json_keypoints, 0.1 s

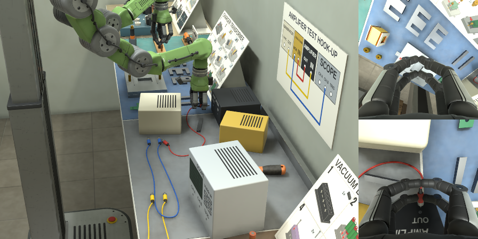R 520 57 35, -3 0 -100, 5 100 0, 0, tips 18 0 127, 18 11 126, -18 16 130, -18 -7 130. L 429 424 189, 0 0 -100, 57 -82 0, 0, tips 18 7 146, 18 -6 146, -18 -6 146, -18 6 146. Base. Camera 134 -1748 1014, 15 86 -49, 99 -17 0
{"right": {"points": [523.8, 56.6, 154.8, 519.4, 47.1, 34.8, 520.4, 67.1, 34.9], "thumb": [18.4, 0.4, 126.6], "index": [18.4, 11.0, 126.3], "middle": [-18.4, 15.7, 129.8], "ring": [-18.4, -7.0, 130.2]}, "left": {"points": [428.7, 423.9, 309.0, 434.5, 415.3, 189.1, 423.1, 431.8, 189.0], "thumb": [18.4, 7.0, 145.9], "index": [18.4, -6.0, 146.2], "middle": [-18.4, -6.5, 145.7], "ring": [-18.4, 6.3, 145.9]}, "base": [0.0, 0.0, 0.000]}

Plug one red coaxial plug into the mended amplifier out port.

{"right": {"points": [540.1, 52.8, 156.1, 531.4, 43.2, 36.4, 532.3, 63.2, 36.4], "thumb": [18.4, 4.3, 124.2], "index": [18.4, 3.5, 122.4], "middle": [-18.4, 0.2, 121.3], "ring": [-18.4, 8.6, 119.7]}, "left": {"points": [429.7, 423.9, 308.6, 435.4, 415.3, 188.6, 424.0, 431.8, 188.5], "thumb": [18.4, 4.5, 144.9], "index": [18.4, -3.1, 144.3], "middle": [-18.4, -3.5, 143.9], "ring": [-18.4, 3.2, 144.1]}, "base": [0.1, 0.0, 0.000]}
